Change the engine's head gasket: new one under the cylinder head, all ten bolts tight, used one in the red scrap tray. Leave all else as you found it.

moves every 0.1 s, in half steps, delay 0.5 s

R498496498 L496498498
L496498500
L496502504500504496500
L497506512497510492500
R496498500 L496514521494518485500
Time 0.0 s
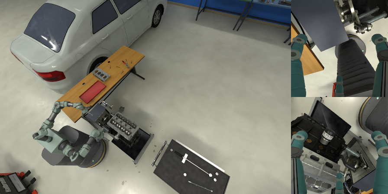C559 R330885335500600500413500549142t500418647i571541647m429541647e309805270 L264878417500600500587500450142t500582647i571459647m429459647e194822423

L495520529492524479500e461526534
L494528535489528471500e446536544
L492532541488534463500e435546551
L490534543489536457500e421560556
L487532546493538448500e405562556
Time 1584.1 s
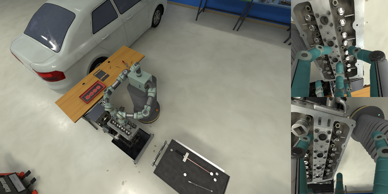C559 R366879408514599506575485564142t500425649i571541647m429541647e339837473 L393872372490598485475483405043t500530646i526486646m474485647e469821384

R507508568t500510504
R519504524t500509504
R519496472t500502501
R522492437t500499500
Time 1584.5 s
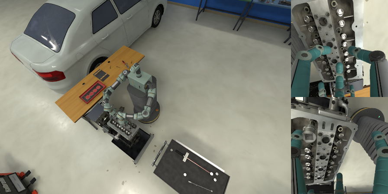C559 R362879411513599506575486565142t500411644i571541647m429541647e338838473 L393873371490598486475483405043t500530646i526486646m474485647e469821384

R523490433t500498499
R515488434t500493497
R499488434t500485495
R483496476t500485495
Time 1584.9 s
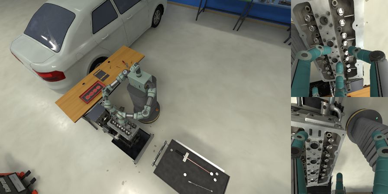C559 R362880420514599505575486565142t500420647i571541647m429541647e332839482 L393872372490598485475483405043t500530646i526486646m474485647e469821384

R481500528t500495498e484516520
R477502565t500501500e457518549
R475502573t500503501e455520555
R487504572
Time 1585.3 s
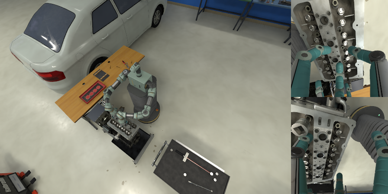C559 R365879409514599506575485564142t500424649i571541647m429541647e339837473 L393872372490598485475483405043t500530646i526486646m474485647e469821384

R505510572t500510504
R513508551t500509504
Rt500502501
hold
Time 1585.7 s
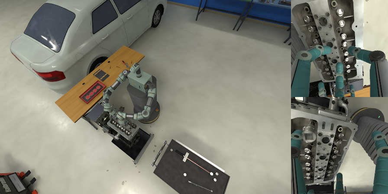C559 R362879411513599506575486565142t500411644i571541647m429541647e339838473 L393873371490598486475483405043t500530646i526486646m474485647e469821384

R502498502t500498499
hold
hold
R507492475
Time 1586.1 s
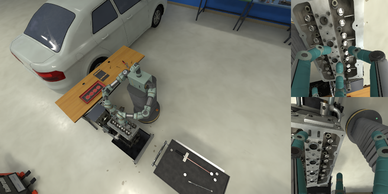C559 R361881422514599505575486565142t500420648i571541647m429541647e332840483 L393872372490598485475483405043t500530646i526486646m474485647e469821384

R513488448
R521486431
R523488435
R519488432t500493498
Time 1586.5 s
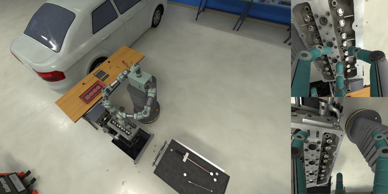C559 R362881422514599506575486565142t500418647i571541647m429541647e331840483 L393873371490598485475483405043t500530646i526486646m474485647e469821384

R503490431t500486495
R485496475t500485495
R483502528t500495498
R475502567t500501500e457520549
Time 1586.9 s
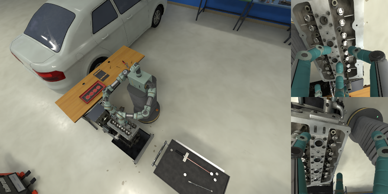C559 R363880415514599506576485563142t500428650i571541647m429541647e335838477 L393872372490598485475483405043t500530646i526486646m474485647e469821384

R476502575t500503501
R488504574
R507510568t500510505
R519504524t500510504
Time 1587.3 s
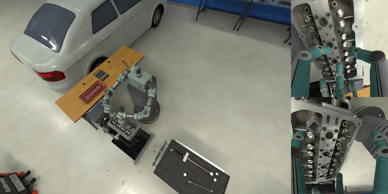C559 R364879405514599507575485564142t500415646i571541647m429541647e343836469 L393873371490598486475484404043t500530646i526486646m474485647e469821384

R519496472t500503501
R522490437t500499500
R523490433t500498499
R515488434t500493497
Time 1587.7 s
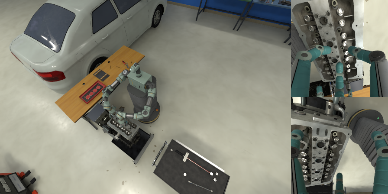C559 R360880417514599505575486565142t500414645i571541647m429541647e334839478 L393872372490598485475483405043t500530646i526486646m474485647e469820384

R497488436t500486495
R484494478t500486495
R481500528t500496499
R477504565t500501501
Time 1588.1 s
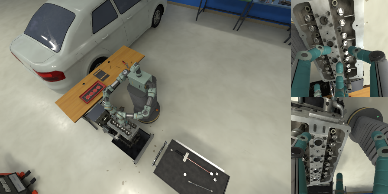C559 R364880414514599506576485564141t500428650i571541647m429541647e335839477 L393872372490598485475483405043t500530646i526486646m474485647e469821384

R477504573t500503501
R489504571t500505502e463520550
R507508568t500510504
R519502524t500510504
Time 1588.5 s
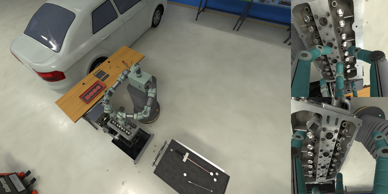C559 R364879406514599506575485565142t500415645i571541647m429541647e341837471 L393873371490598486475484404043t500530646i526486646m474485647e469821384

R519496474t500503501
R522492439t500499500
R523490433t500498499
R515488432t500493498
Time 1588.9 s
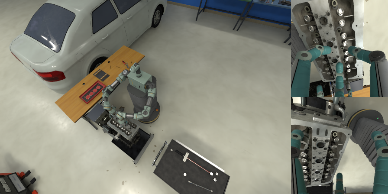C559 R360880417513599505575486565142t500414645i571541647m429541647e334838478 L393872372490598485475483405043t500530646i526486646m474485647e469820384

R499488436t500486495
R484496478t500486495
R481500530t500496498
R477502565t500501500
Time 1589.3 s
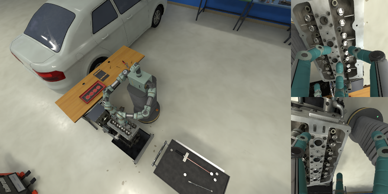C559 R365880413515599506576485564140t500430651i571541647m429541647e337839475 L393872372490598485475483405043t500530646i526486646m474485647e469821384

R475502573t500503501
R489504571t500505502
R507508568t500510505e470522543
R521504524t500510504
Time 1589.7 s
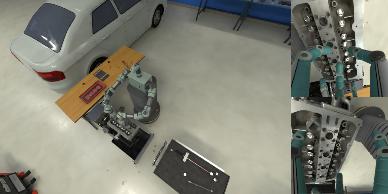C559 R364879405514599507575485564142t500415646i571541647m429541647e343837469 L393873371490598486475484404043t500530646i526486646m474485647e469821384

R519496472t500503501
R522490439t500499500
R523490433t500498499
R515488434t500493497
